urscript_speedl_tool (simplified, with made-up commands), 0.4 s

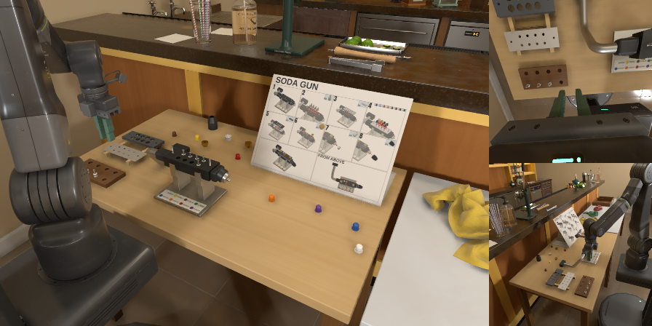R -401 471 897, 1 100 0, 86 -1 -51, 19. Base. Camera 1416, -1 54 84, 100 2 0

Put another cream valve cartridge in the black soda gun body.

speedl(in_tool([-0.040, -0.157, 0.133, 0.00, 0.00, 0.00]), a=5)
rq_move(210)
set_base([0.000, 0.000, 0.000])
